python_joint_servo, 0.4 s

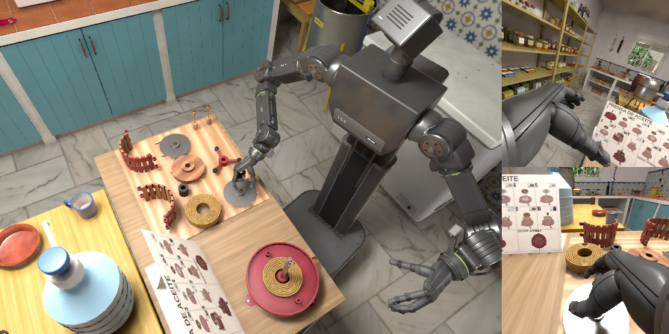R joints -9 53 -33 128 -8 -52 114, 420 -195 896, 37 52 -77, 82 -58 0, 28, tips 13 11 104, 12 67 105, 6 37 62, -8 34 55, -18 33 50. L joints -1 53 31 125 71 -61 64, 486 345 1217, 49 -73 -49, -86 -49 -12, 81, tips 13 10 103, 18 -89 104, 3 -89 105, -11 -90 102, -24 -88 86. Torso joints 807. Base. Camera 913 269 1960, -44 -39 -81, -73 68 6
right.servo_j([-0.149, 0.917, -0.572, 2.231, -0.140, -0.911, 1.998])
right.gripper.move(0.028)
right.move_thumb(0.013, 0.011, 0.104)
right.move_index(0.012, 0.067, 0.105)
right.move_middle(0.006, 0.037, 0.062)
right.move_ring(-0.008, 0.034, 0.055)
right.move_little(-0.018, 0.033, 0.050)
left.servo_j([-0.014, 0.917, 0.546, 2.181, 1.234, -1.063, 1.119])
left.gripper.move(0.081)
left.move_thumb(0.013, 0.010, 0.103)
left.move_index(0.018, -0.089, 0.104)
left.move_middle(0.003, -0.089, 0.105)
left.move_ring(-0.011, -0.090, 0.102)
left.move_little(-0.024, -0.088, 0.086)
torso.move(0.807)
base.move(0.000, 0.000, 0.000)

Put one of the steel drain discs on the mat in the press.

right.servo_j([-0.348, 1.021, -0.454, 2.270, -0.245, -0.885, 2.185])
right.move_thumb(0.012, 0.011, 0.104)
right.move_index(0.012, 0.068, 0.105)
left.servo_j([-0.011, 0.920, 0.543, 2.179, 1.233, -1.063, 1.122])
